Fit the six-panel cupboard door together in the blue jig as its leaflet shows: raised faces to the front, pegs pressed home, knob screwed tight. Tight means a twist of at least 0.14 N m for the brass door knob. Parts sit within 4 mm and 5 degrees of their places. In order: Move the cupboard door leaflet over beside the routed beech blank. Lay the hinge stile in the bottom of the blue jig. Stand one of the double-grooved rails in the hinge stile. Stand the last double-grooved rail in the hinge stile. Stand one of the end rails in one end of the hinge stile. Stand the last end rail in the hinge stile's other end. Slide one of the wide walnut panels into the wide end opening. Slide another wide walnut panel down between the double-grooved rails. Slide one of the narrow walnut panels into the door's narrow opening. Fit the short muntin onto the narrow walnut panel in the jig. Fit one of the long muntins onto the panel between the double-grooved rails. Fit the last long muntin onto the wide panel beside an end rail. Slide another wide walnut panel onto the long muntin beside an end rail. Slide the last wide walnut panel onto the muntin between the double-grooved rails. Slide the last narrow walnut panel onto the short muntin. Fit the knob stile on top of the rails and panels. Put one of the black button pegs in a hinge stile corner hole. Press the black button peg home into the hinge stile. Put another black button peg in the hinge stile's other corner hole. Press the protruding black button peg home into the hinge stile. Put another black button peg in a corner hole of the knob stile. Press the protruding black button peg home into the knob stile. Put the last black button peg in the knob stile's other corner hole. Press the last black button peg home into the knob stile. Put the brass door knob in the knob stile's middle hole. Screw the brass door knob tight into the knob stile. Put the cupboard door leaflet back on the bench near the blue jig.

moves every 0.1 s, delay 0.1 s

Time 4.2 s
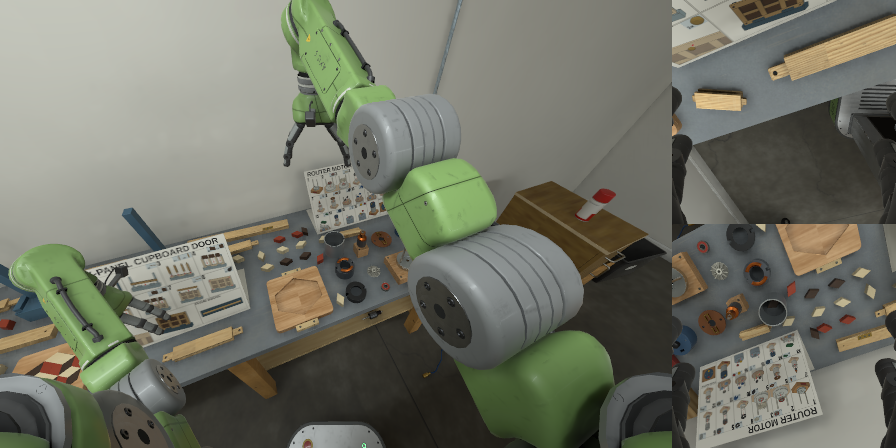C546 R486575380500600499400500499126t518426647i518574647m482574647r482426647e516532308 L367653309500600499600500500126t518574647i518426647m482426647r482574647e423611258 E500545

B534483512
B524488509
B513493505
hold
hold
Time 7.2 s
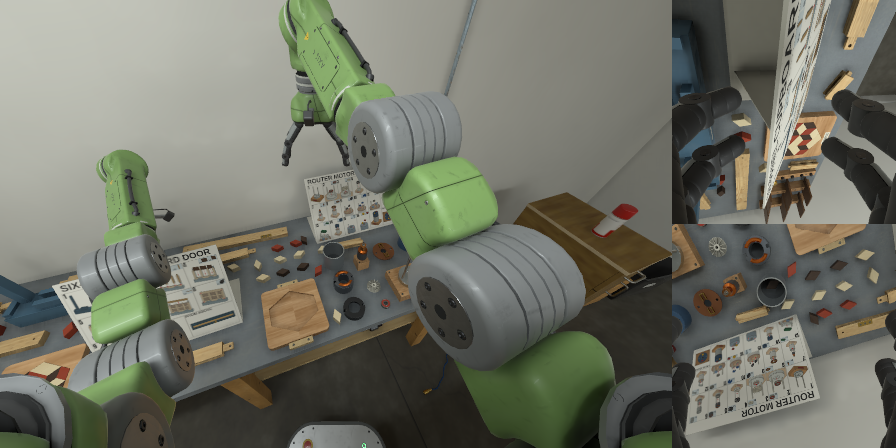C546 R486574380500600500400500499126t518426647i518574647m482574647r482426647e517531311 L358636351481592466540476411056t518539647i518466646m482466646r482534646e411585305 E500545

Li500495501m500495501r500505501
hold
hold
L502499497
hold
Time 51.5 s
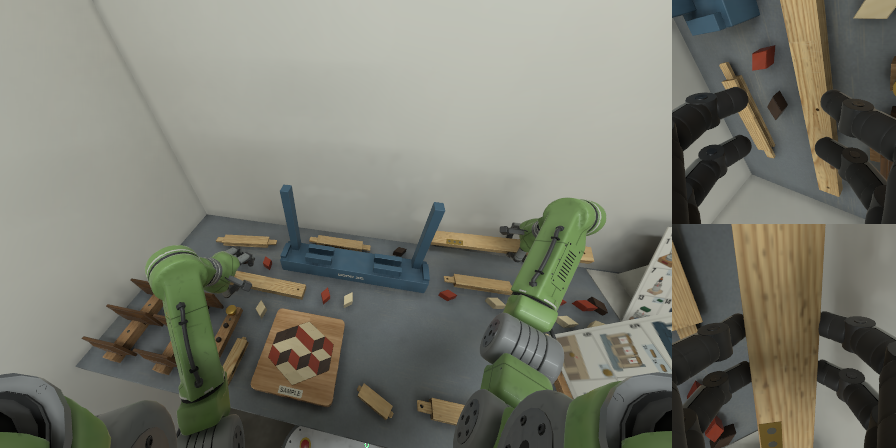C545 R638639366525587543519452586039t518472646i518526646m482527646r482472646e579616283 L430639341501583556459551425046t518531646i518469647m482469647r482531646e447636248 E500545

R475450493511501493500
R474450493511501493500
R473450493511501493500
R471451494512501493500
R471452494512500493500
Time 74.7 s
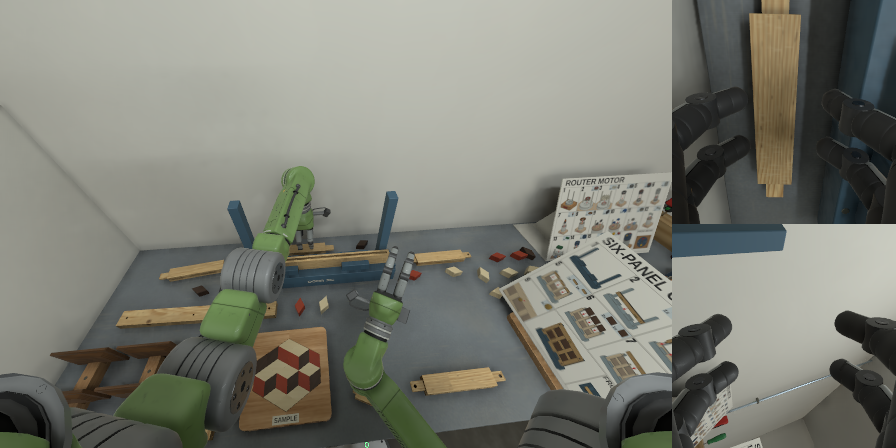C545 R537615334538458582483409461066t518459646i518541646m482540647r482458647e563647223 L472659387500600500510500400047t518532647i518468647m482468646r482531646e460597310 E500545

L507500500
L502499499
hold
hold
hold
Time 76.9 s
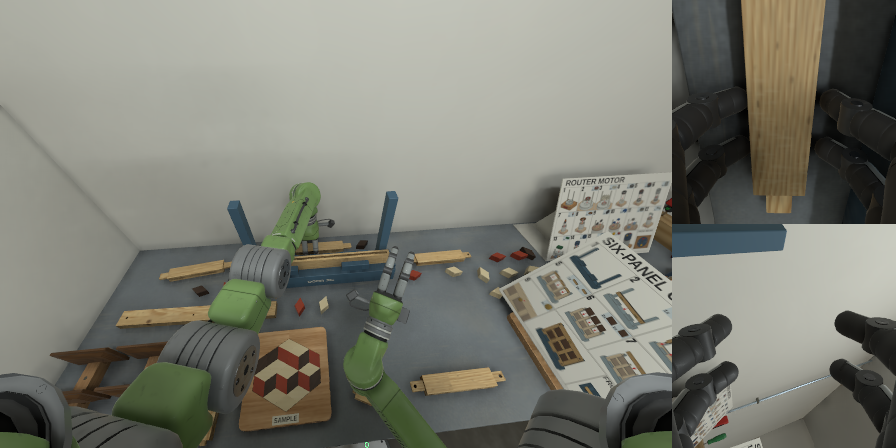C545 R537615333538458582483409461066t518459646i518541646m482540647r482458647e563647223 L474674390500600500511500401045t518530647i518469647m482469646r482531646e462600314 E500545

L500474499e500495497
L499473498e500495500
L500474498e500492502
Re499499500 L500478498e501489501
L499487499t500500501
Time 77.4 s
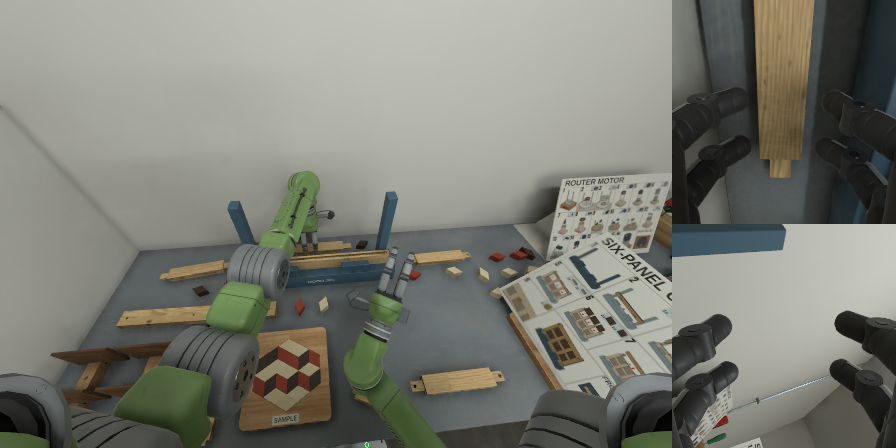C545 R537616334538458582483409461066t518459646i518541646m482540647r482458647e563647223 L475663390500600501511500401046t518531646i518469647m482469646r482531646e461598313 E500545

L499495499
hold
hold
L501499494
L502499490
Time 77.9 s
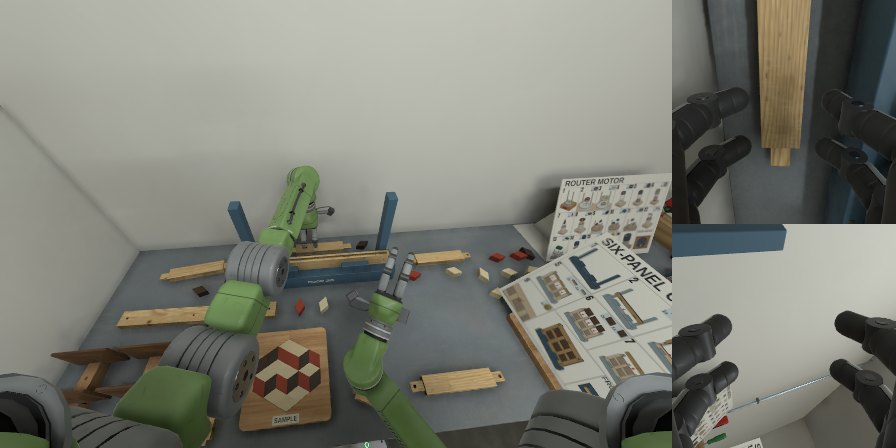C545 R537616334538458582483409461066t518459646i518541646m482540647r482458647e563648223 L474660390500600500511500401046t518531647i518469647m482469646r482531646e461596313 E500545

L501499492
hold
hold
hold
L503492496500509503500
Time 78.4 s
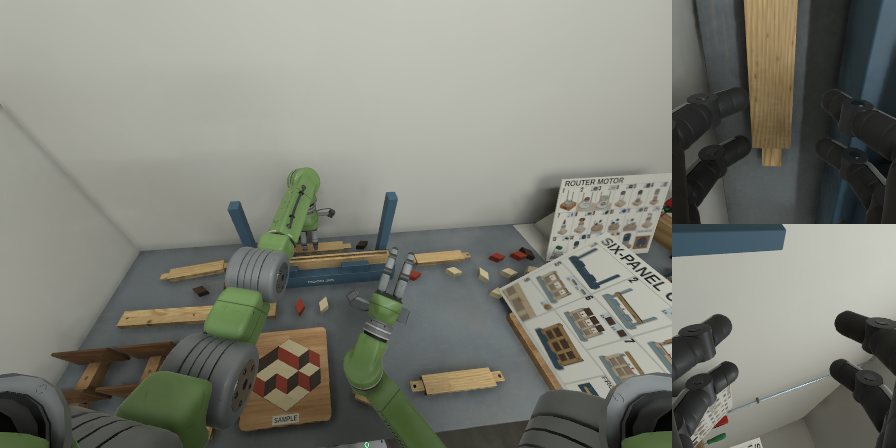C545 R537616334538458582483409461066t518459646i518541646m482540647r482458647e563648224 L475660388500600500511500401046t518531647i518469647m482469646r482531646e461598311 E500545

L506483492501518506500
L509477489502524508500
L510475487502528509500
L509475487501531510500
L507477489501532510500
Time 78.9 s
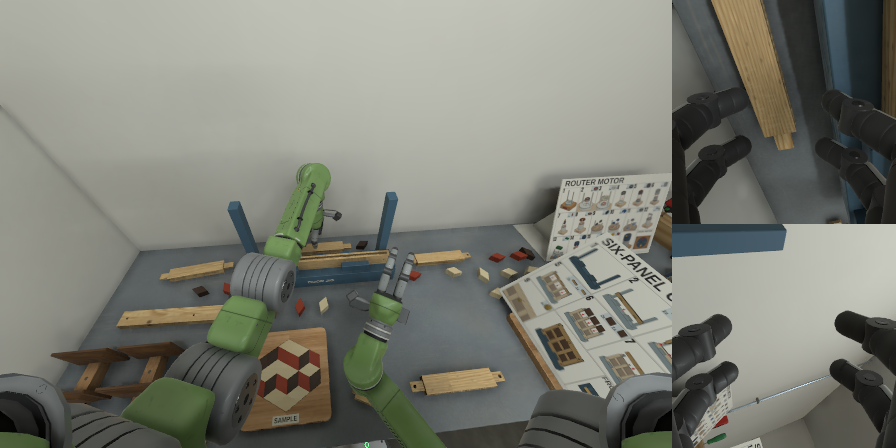C545 R537616333538458582483409461066t518459646i518541646m482540647r482458647e563648223 L478651384490599505478502403046t518531647i518469647m482469646r482531646e465598307 E500545

L504479490501531509500
L501481491500531509500
Re499501500 L499484492500531508500e503513490
L497487493500531508500
L494491495500532508500
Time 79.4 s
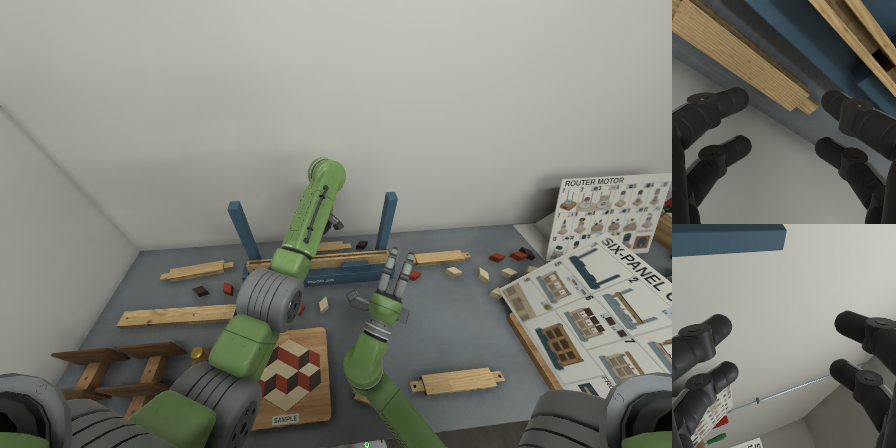C545 R537616334538458582483409461066t518459646i518541646m482540647r482458647e563648223 L480641380480597516427496431046t518531647i518469647m482469646r482531646e469603300 E500545

L492493496500532507500
L490496498499532506500
L488499499498531506500
L486503501498532506500
L485507502498532506500
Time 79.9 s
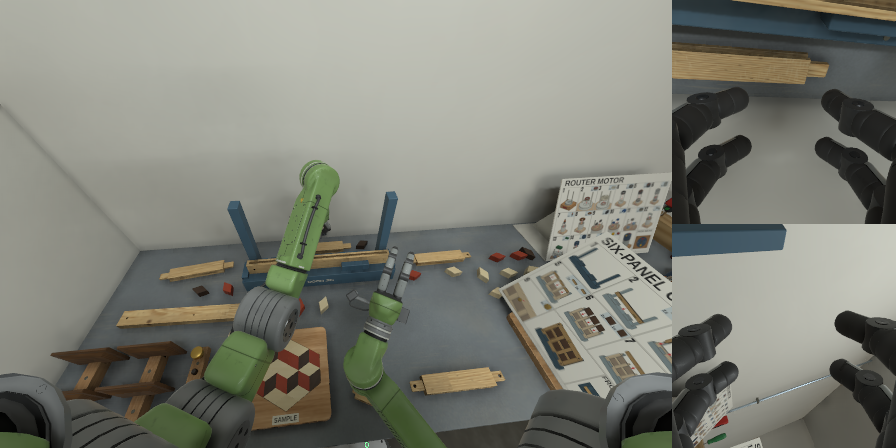C545 R537616334538458582483409461066t518459646i518541646m482540647r482458647e563648224 L475638379481594527403485483046t518531647i518469647m482469646r482531646e466610295 E500545

L486510504497532505500
L486512505496532504500
L487515506495532504500
L488517507494532504500
L491518508493532503500
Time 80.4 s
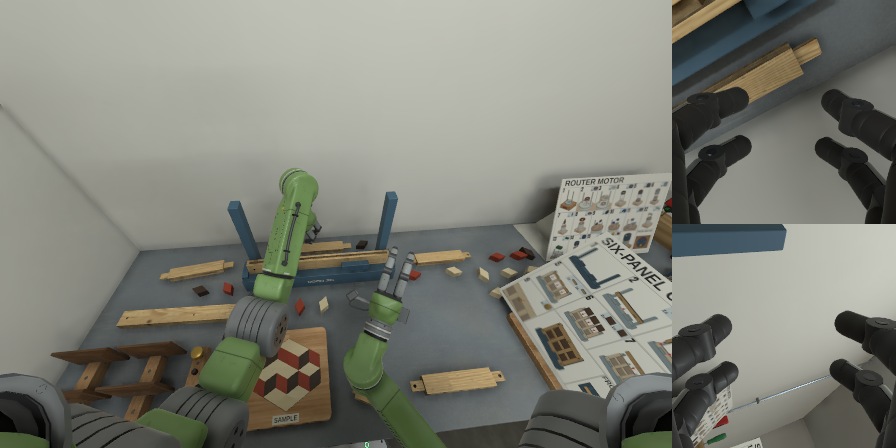C545 R537616334538458582483409461066t518459646i518541646m482540647r482458647e563648224 L468644382490595530412478541046t518531647i518469647m482469646r482531646e460617295 E500545

L493519507493531503500
L496519507492531503500
L499518507490531503500
L502516506489530502500
L503515505489529502500
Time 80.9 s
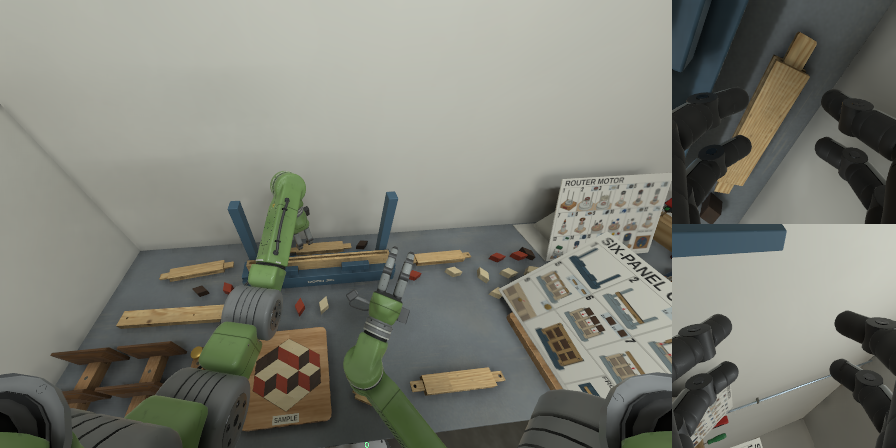C545 R537616334538458582483409461066t518459646i518541646m482540647r482458647e563647224 L466654386499599517451484586046t518531647i518469647m482469646r482531646e457615302 E500545

L502511503490525502500
L502507501491520502500
L501503500495512501500
hold
hold
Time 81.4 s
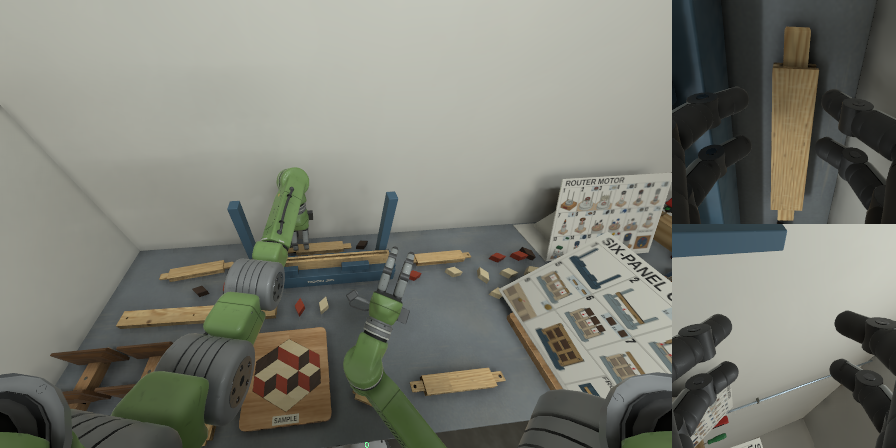C545 R537616333538458582483409461066t518459646i518541646m482540647r482458647e563647223 L467660387499600500489500599046t518531647i518469647m482469646r482531646e458606311 E500545

hold
L500511502t500501500i500499500m500499500r500501500
L500522506
L500527505
L500524502i500499500
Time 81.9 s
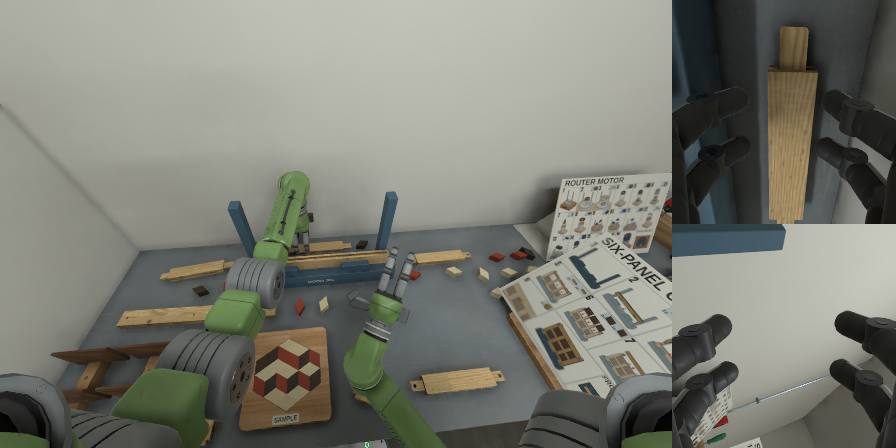C545 R537616334538458582483409461066t518459646i518541646m482540647r482458647e563647224 L467665389500600500490500599047t518532647i518469647m482469646r482531646e458607312 E500545

L500521499
L500515499
L500507499
L499502499
hold
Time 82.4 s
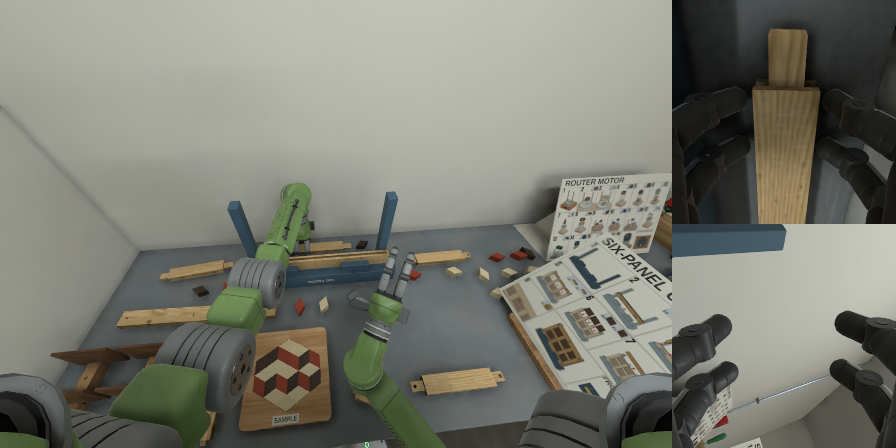C545 R537616333538458582483409461066t518459646i518541646m482540647r482458647e563647223 L467674389500600500489500599048t518532647i518468647m482468646r482531646e458608313 E500545

hold
Lt500496500i500503500m500502500r500498500
Lt500494500i500505500m500505500r500495500
Li500505500
Lt500494500i500505500m500505500r500495500
Lt500494500i500505500m500505500r500495500
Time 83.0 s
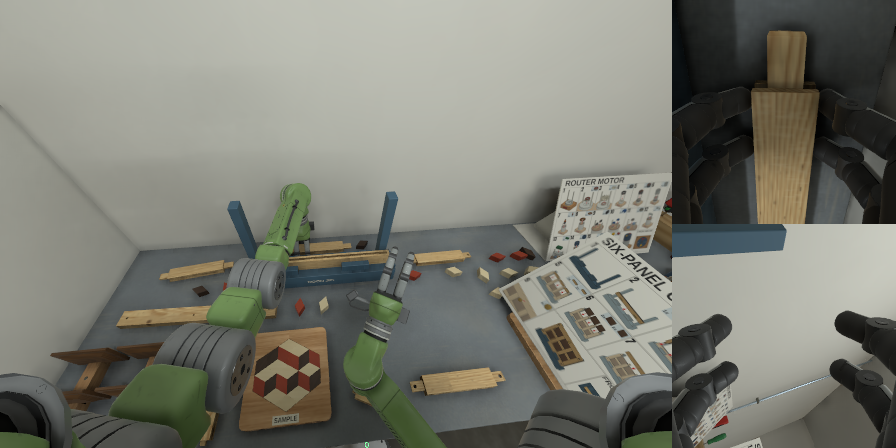C545 R537616334538458582483409461066t518459646i518541646m482540647r482458647e563647223 L467675389500600500489500599039t518527647i518472647m482472646r482527646e458608313 E500545

Lt500499500i500502500m500501500
Lt500494498i500508498m500507498r500493498
Lt500484494i500523492m500523493r500479493
Lt500474488i500536483m500535484r500466484
Lt500472487i500538481m500538482r500464482
Lt500473488r500465483
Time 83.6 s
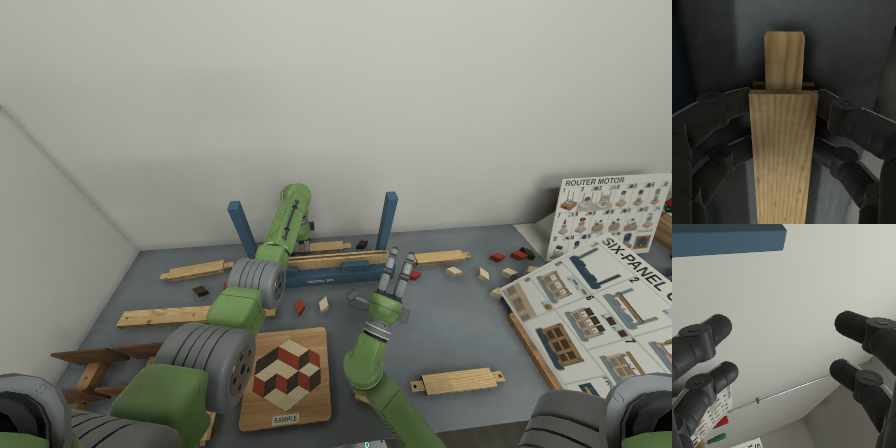C545 R537616333538458582483409461066t518459646i518541646m482540647r482458647e563647223 L467675389499600500489500599031t518523646i518476646m482476646r482523646e458608312 E500545

Lt500474489
Li500537482
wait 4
L500498498
hold
hold
hold
L500490499
